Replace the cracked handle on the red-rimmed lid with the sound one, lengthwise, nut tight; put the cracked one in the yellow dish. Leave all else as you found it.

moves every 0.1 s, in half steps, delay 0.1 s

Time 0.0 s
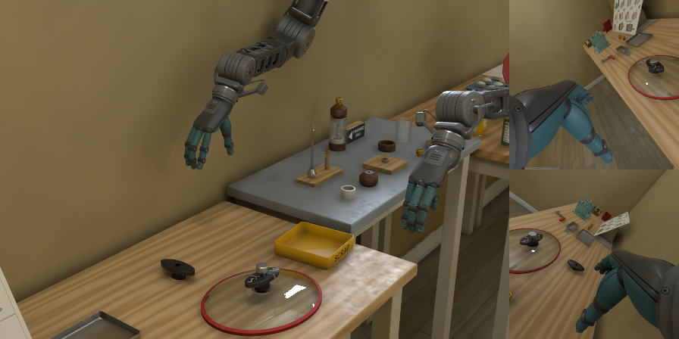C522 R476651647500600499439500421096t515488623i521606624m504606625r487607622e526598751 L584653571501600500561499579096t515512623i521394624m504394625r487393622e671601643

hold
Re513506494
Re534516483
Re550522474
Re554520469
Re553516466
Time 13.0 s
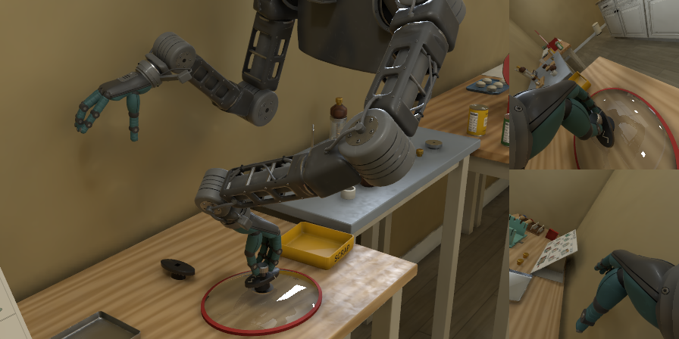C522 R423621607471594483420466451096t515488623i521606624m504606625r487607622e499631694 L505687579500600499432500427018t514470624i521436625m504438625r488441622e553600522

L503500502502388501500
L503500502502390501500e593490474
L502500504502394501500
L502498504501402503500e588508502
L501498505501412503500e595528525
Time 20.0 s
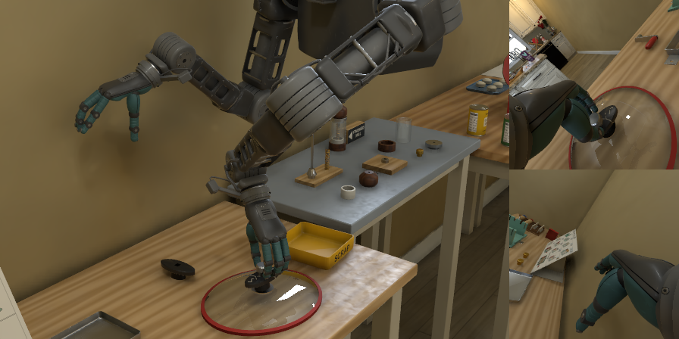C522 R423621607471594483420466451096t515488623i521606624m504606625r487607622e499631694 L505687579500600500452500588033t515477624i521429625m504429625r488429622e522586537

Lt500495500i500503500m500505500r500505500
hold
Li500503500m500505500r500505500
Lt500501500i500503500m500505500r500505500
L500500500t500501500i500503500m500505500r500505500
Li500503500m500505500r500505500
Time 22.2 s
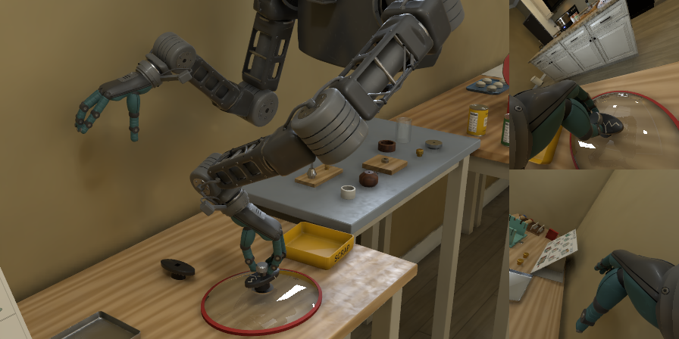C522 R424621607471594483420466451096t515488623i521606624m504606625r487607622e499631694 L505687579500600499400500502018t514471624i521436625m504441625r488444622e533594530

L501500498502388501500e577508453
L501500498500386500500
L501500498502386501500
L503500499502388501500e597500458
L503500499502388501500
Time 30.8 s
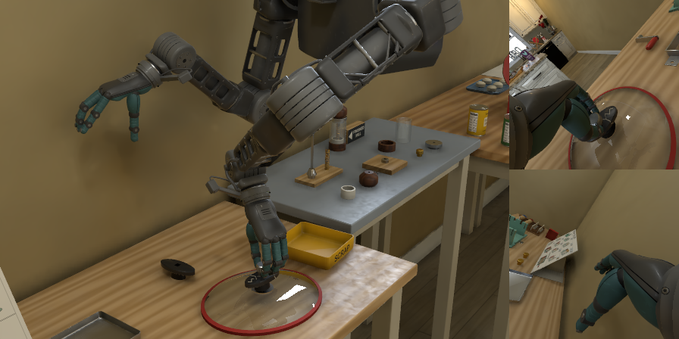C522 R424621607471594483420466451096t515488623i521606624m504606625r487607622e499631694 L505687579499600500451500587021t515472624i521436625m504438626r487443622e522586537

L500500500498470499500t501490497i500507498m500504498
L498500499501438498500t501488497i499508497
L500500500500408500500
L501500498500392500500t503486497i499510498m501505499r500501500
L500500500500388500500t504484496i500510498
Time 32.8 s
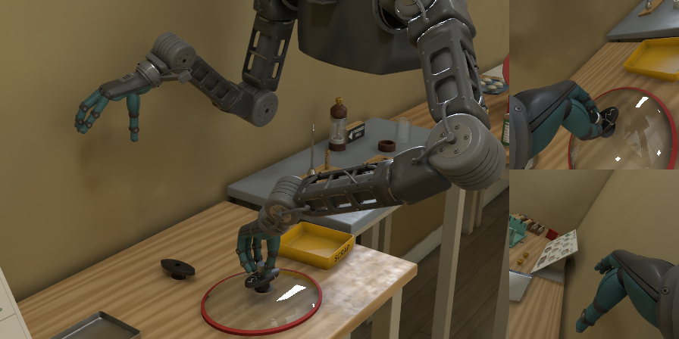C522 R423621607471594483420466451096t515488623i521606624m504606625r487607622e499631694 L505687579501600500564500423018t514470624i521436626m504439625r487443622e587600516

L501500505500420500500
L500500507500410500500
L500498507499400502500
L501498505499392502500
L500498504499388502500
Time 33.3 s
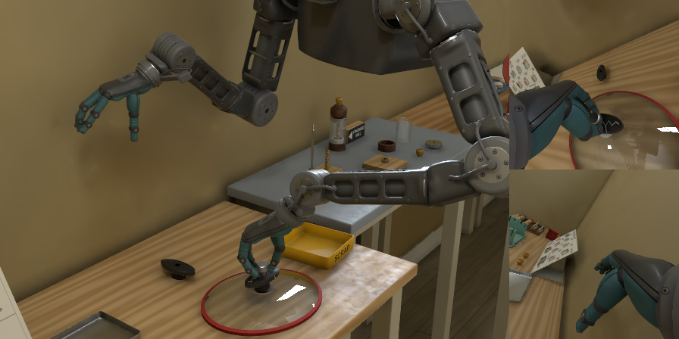C522 R423621607471594482420466451096t515488623i521606624m504606625r487607622e499631694 L505687579501600501598499483018t515470624i521436625m504440625r487443622e607614536

L500498504497386501500
L498498503497386501500
L498498503498386499500e458536647
L498498503498386499500e428530585
L496498502498386499500e412524561
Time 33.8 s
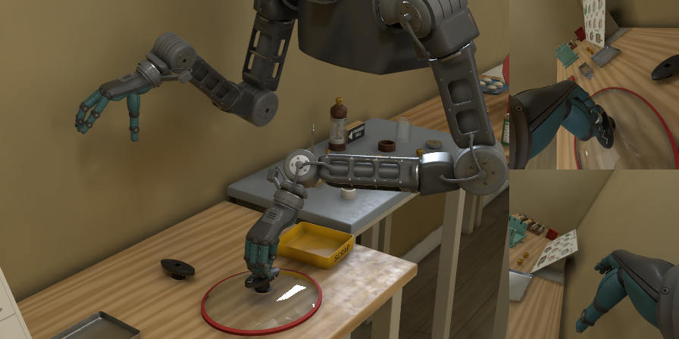C522 R424621607471594483420466451096t515488623i521606624m504606625r487607622e499631694 L505687579500600501559499581017t516470624i521436625m504440625r487443622e609628577

L496498502498386499500t502482495m501504498
L496498502500386500500e406510572
L496498502500390500500e403508526
L496498500498404499500e414504504
L496498500498424499500e436494536
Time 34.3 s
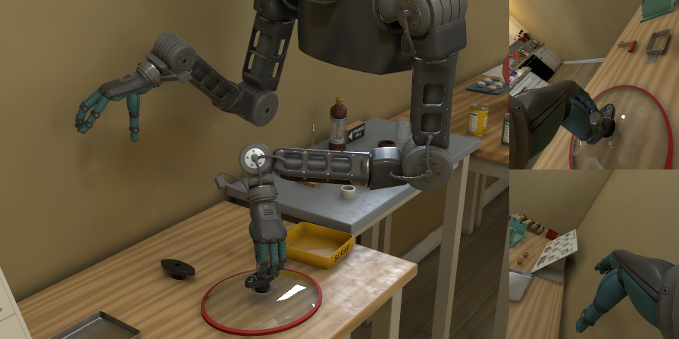C522 R424621607471594483420466451096t515488623i521606624m504606625r487607622e499631694 L506687579499600501462499592018t515471624i521437625m504440625r487443622e586632592

L496498500500456500500
L497498501500482500500
hold
hold
L498496499500506500500t504485495i499510497m500503499
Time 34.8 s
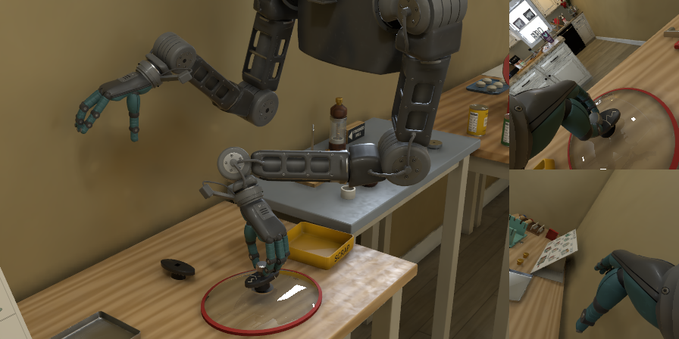C522 R424621607471594483420466451096t515488623i521606624m504606625r487607622e499631694 L505687579500600500431500572018t514471624i521437625m504440625r487443622e578631597

L497496498500512500500t501494499i500504499m500501500
L498494499500530500500t500501500i500499500m500499500r500499500
L497492501500550500500t500503500i500497500m500497500r500497500
L497494501500578500500t500505500i500496500m500495500r500494500
L497498501500598500500t500505500i500494500m500491500r500487500
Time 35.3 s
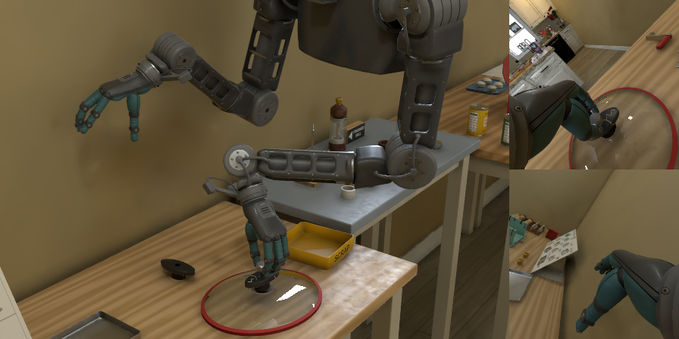C522 R424621607471594483420466451096t515488623i521606624m504606625r487607622e499631694 L505686579500600500447500585022t515473624i521435625m504438625r487442622e582632593

L502500501497608501500t500503500i500496500m500491499e573496394
L502500501499610502500i500498500m500495500
L502500501500612500500m500499500
L502500501500612500500e550462371
L502500501500610500500m500501500
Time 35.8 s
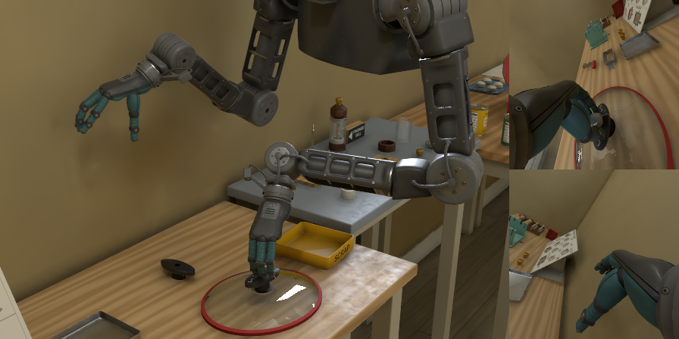C522 R424621607471594483420466451096t515488623i521606624m504606625r487607622e499631694 L505686579500600499539500592033t515477624i521430625m504428625r487429622e599630567

L500500500502610501500m500501500
L500498500502610501500e506432370
L501498498502610501500
L499498497502610501500
L498498499503608499500
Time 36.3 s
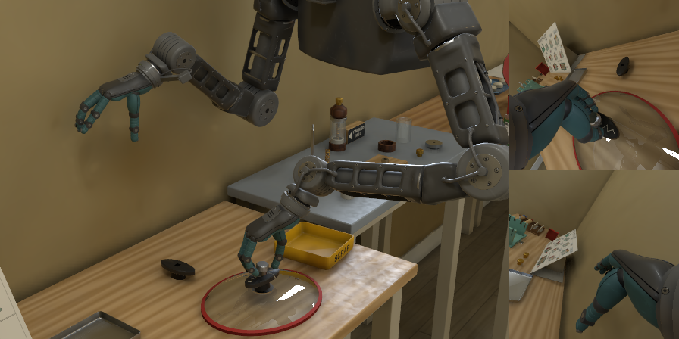C522 R424621607471594483420466451096t515488623i521606624m504606625r487607622e499631694 L506686579500600499599500516033t514477624i521430625m504430625r487429622e603614534

L497498498503598499500
L496498495502586501500
L498500496502578501500
L498500496500572500500
L493500496501568498500
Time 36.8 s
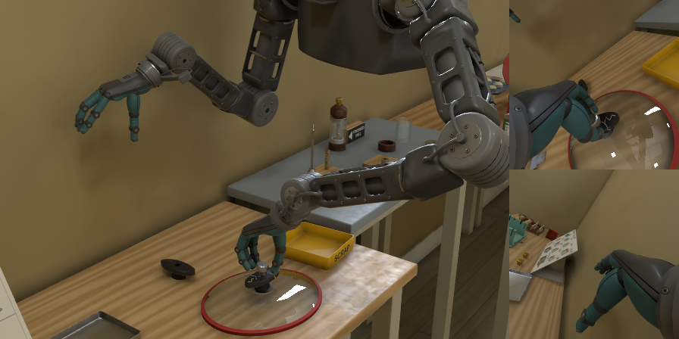C522 R424621607471594483420466451096t515488623i521606624m504606625r487607622e499631694 L506686580500600500576500435032t514477624i521430625m504430625r487429622e587597514

L495500497501566498500
L495498497498570499500
L497498501500576500500
L496498502500584500500
L497500501500594500500e426506523
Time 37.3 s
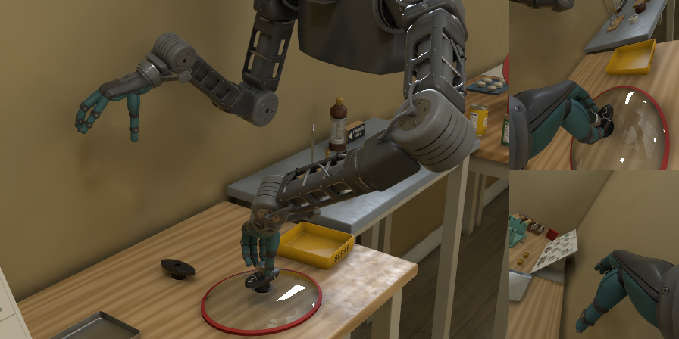C522 R424621607471594483420466451096t515488623i521606624m504606625r487607622e499631694 L506686579500600499523499403032t514477624i521430625m504430625r487429622e568589510

L496500500500604500500
L496500500500610500500
L497500501498612499500e405502545
L500500500498612499500
L497500498498612499500e411492554
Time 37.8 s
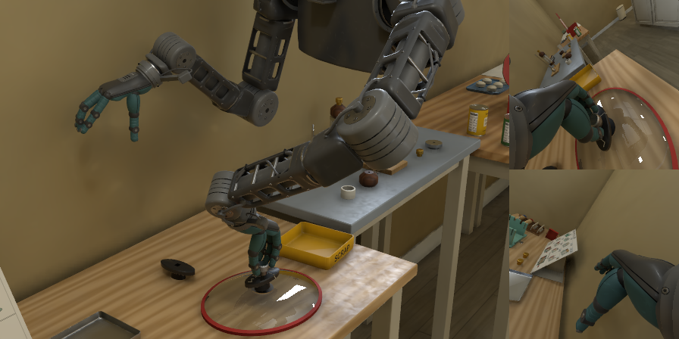C522 R423621607471594483420466451096t515488623i521606624m504606625r487607622e499631694 L505686579499600501444500417032t514477624i521430625m504430625r487429622e547590518

L498500499497612501500
L497500501497612501500
L499502502497612501500e437484551
L497502501497610501500e451486543
L498500499500610500500e474502531
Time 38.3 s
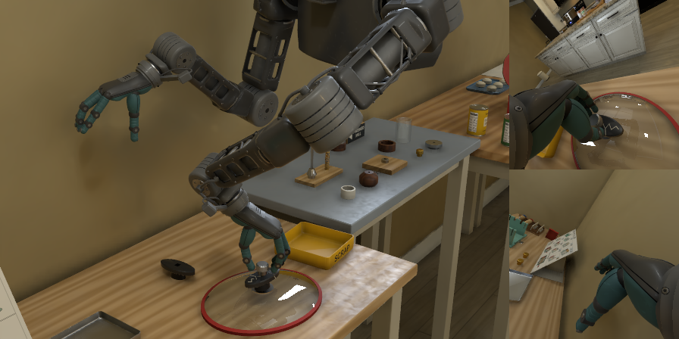C522 R424621607471594483420466451096t515488623i521606624m504606625r487607622e499631694 L505686579500600501400500504032t514477624i521430625m504430625r487429622e528587531

L500500500498606499500
L501500503498592499500
L498500503499570502500
L500500500500538500500
hold
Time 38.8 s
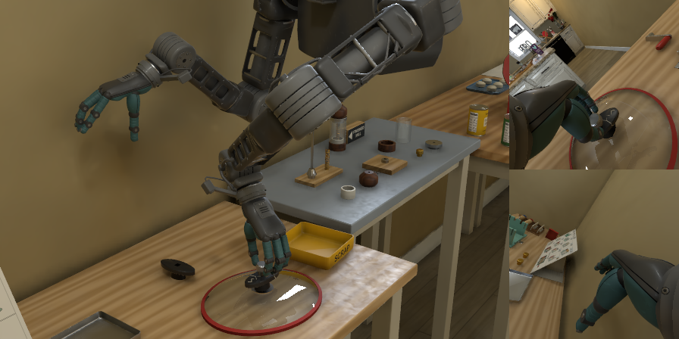C522 R423621607471594483420466451096t515488623i521606624m504606625r487607622e499631694 L504686579500600500447500585032t514477624i521430625m504430625r487429622e521585537

hold
hold
Lt501496500i500504500m500505500r500506500
hold
Lt500496500i500504500m500505500r500506500
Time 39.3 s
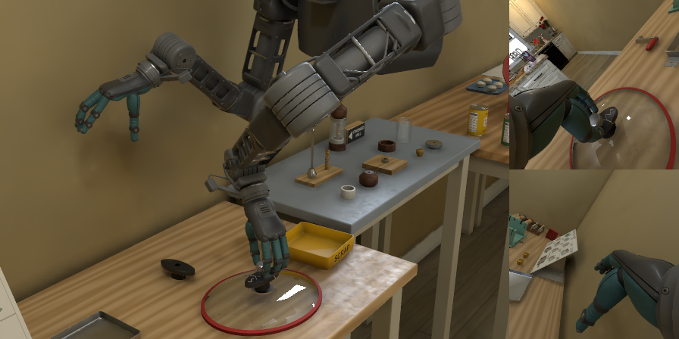C522 R424621607471594483420466451096t515488623i521606624m504606625r487607622e499631694 L505686579500600500452500588029t515475624i521431625m504432625r487432622e521584538

Lt500497500i500504500m500505500r500506500
Lt500497500i500504500m500505500r500506500
Lt500501500i500504500m500505500r500506500
Li500499500m500502500r500506499
Lt501492498i500503499m500501499r500501499
